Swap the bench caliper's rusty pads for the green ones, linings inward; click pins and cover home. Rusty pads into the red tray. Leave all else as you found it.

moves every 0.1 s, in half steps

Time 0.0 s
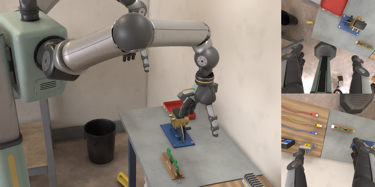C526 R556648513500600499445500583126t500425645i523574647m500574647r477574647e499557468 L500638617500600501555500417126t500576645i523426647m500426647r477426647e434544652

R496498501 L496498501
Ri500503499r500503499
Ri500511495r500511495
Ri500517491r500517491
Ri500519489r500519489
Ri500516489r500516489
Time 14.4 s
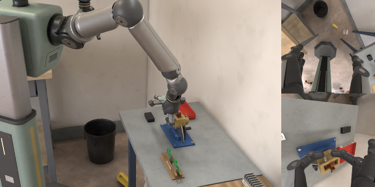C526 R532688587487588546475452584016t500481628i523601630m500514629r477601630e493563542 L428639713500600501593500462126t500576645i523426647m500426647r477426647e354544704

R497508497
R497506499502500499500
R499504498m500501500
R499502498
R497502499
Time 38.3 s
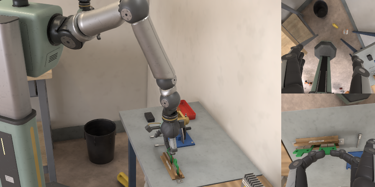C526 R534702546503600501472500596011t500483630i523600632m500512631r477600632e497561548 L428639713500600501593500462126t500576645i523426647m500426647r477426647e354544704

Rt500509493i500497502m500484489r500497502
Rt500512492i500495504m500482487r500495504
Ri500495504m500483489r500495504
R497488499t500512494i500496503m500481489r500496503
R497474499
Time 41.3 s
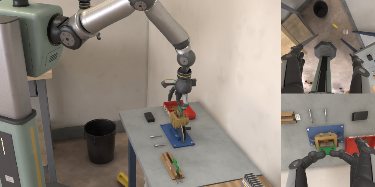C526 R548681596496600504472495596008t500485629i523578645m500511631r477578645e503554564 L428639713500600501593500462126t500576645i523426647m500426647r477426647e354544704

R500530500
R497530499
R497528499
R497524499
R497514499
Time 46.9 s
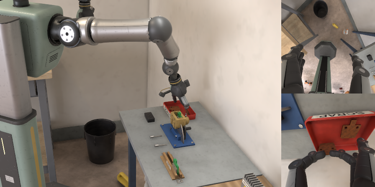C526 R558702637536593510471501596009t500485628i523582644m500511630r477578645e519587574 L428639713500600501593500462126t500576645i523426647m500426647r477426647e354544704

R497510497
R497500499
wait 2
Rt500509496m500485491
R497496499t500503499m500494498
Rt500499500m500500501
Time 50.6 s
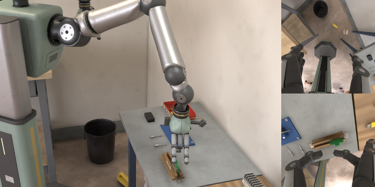C526 R541691534498600502510503400026t500477629i523600631m500520631r477602629e513563577 L428638713500600501593500462126t500576645i523426647m500426647r477426647e354544704

R490506461496470495500
R493502477497482497500
R494500485497488499500
R496498491500494500500
R498498494500496500500
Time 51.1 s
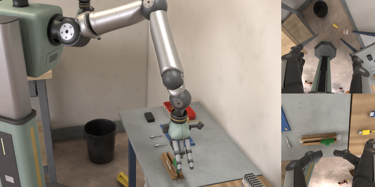C526 R540692527500600500527500404026t500477629i523600631m500520631r477602629e514567576 L428639713500600501593500462126t500576645i523426647m500426647r477426647e354544704

hold
hold
R496498500
hold
R497500499
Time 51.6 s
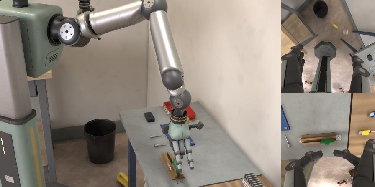C526 R540692527499600500528500404026t500477629i523600631m500521631r477602629e514567576 L428639713500600501593500462126t500576645i523426647m500426647r477426647e354544704

R498512501500500496500
R499524503501498491500
R499532503
R501534502500500496500
R501530502
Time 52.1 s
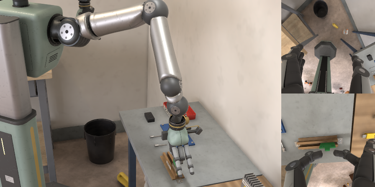C526 R540700528504600500529499404026t500477629i523600631m500521631r477602629e515571574 L428638713500600501593500462126t500576645i523426647m500426647r477426647e354544704

R498524501
R497514499
hold
hold
hold
Rt500504500i500502498m500497500
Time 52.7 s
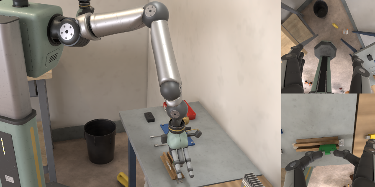C526 R540703528504600500529499404026t500477629i523600631m500520631r477602629e515573573 L428639713500600501593500462126t500576645i523426647m500426647r477426647e354544704

Rt500505500m500495500
Rm500495500
Rt500504500m500495500
Rt500503500m500495500
Rt500503500m500495500
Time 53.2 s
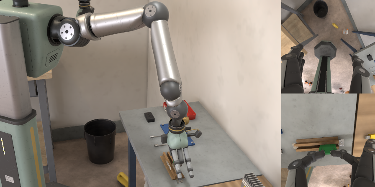C526 R540703528504600500529499404014t500483629i523600632m500514631r477602629e515573573 L428639713500600501593500462126t500576645i523426647m500426647r477426647e354544704

Rt500504500m500495500
Rt500501499m500497498
Rt500505496i500500499m500490493r500495504
Rt500510493i500497502m500483488r500494505
R497490499t500511492i500495504m500482488r500494505
R497476499t500512493i500495503m500482489r500494505
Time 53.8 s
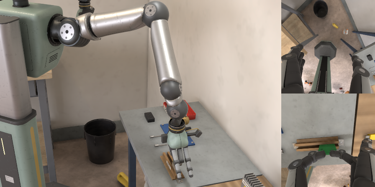C526 R540701528504600500529499404009t500485628i523593637m500511630r477597634e515573573 L428639713500600501593500462126t500576645i523426647m500426647r477426647e354544704

R496460500i500497502r500494505
R494446502t500511494i500498501r500493505
R496448508500506500500r500493504
R498464511501516502500i500502499r500494504
R499476520501534502500r500494504
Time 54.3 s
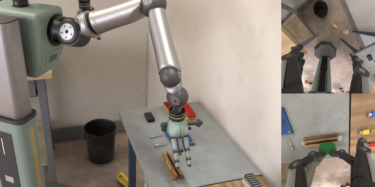C526 R540690530504600500520499402009t500485628i523586642m500511630r477587641e513564577 L428639713500600501593500462126t500576645i523426647m500426647r477426647e354544704

R500478534503552501500r500494503
R502476546502564499500m500481488r500497501
R502474551500570500500
R501474553501572502500r500497501
R502474551501572502500r500495502
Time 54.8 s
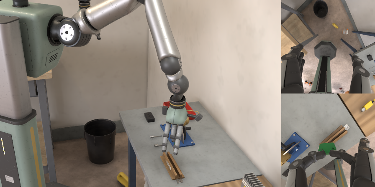C526 R541684543503600499460500409009t500485628i523588640m500511630r477581643e508553581 L428639713500600501593500462126t500576645i523426647m500426647r477426647e354544704

R501476549503570501500
R502474551503572501500
R502474551501572502500
R502474551501572502500
R501476549500572500500e483476506
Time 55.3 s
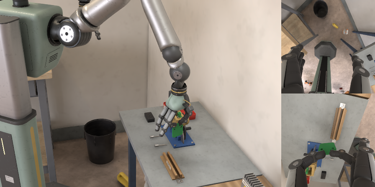C526 R542678557502600498411501454009t500485628i523588640m500511630r477578645e502544583 L428639713500600501593500462126t500576645i523426647m500426647r477426647e354544704

R501478549500572500500e485480506
R502480546501570502500e487484499
R500482545503572501500e486488492
R501484542502570499500
R501486542501570502500
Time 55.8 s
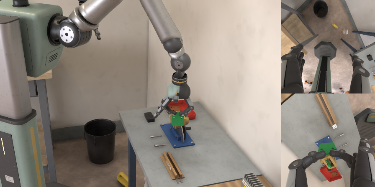C526 R542674568501600498401501513009t500485628i523588640m500511630r477578645e497539582 L428639713500600501593500462126t500576645i523426647m500426647r477426647e354544704

R501486538501564502500
R500490530500552500500
R499492526500542500500
R499492530502538499500
R500492540502546499500
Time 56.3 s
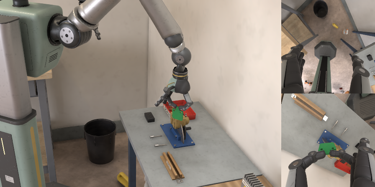C526 R543672579500600500421500561009t500485628i523588640m500511630r477578645e495537579 L428639713500600501593500462126t500576645i523426647m500426647r477426647e354544704

R501494553500558500500
R501496559500564500500e507506502
R500498551500560500500
R499502539500548500500
R499502526500536500500
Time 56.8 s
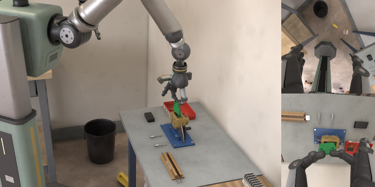C526 R544672592500600499462500592009t500485628i523588640m500511630r477578645e496539578 L428639713500600501593500462126t500576645i523426647m500426647r477426647e354544704

R499500515500522500500
R499498509500514500500
R498498505500508500500
R497498503
R496498501501502497500
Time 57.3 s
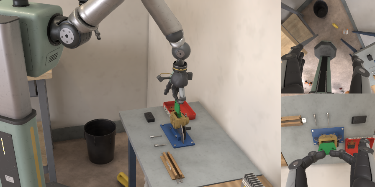C526 R544672594500600499471501596009t500485628i523588640m500511630r477578645e497540577 L428639713500600501593500462126t500576645i523426647m500426647r477426647e354544704

R497498499
R497498499500500500500
hold
hold
hold
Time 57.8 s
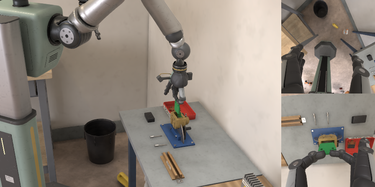C526 R544673594500600499471501596009t500485628i523588640m500511630r477578645e497540577 L428639713500600501593500462126t500576645i523426647m500426647r477426647e354544704

R497506499504500500500
R497516499507500502500
R497524499507500502500
R497528499
R495528498
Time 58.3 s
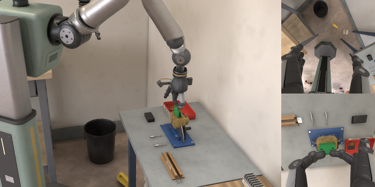C526 R544678594499600504472496596009t500485628i523588640m500511630r477578645e500544575 L428638713500600501593500462126t500576645i523426647m500426647r477426647e354544704

R495528498
R495530498
R496532500
R497530499
R497524499e517522506
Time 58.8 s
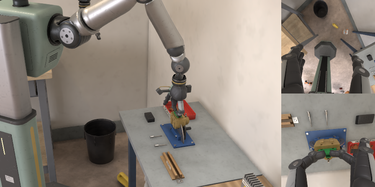C526 R544687594499600504471496596009t500485628i523588640m500511630r477578645e505550574 L428639713500600501593500462126t500576645i523426647m500426647r477426647e354544704

R497512499
hold
hold
hold
R497498499t500506497m500490495
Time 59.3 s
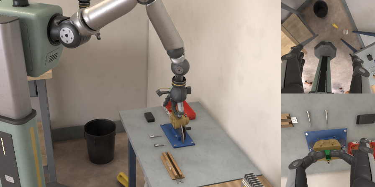C526 R544689594499600504471496596009t500485628i523588640m500511630r477578645e506552575 L428639713500600501593500462126t500576645i523426647m500426647r477426647e354544704

R497500499t500500499m500499500
Rt500499500m500501500
R497496499t500499500
R497482499t500499500m500500499
R495470498t500499500m500501500
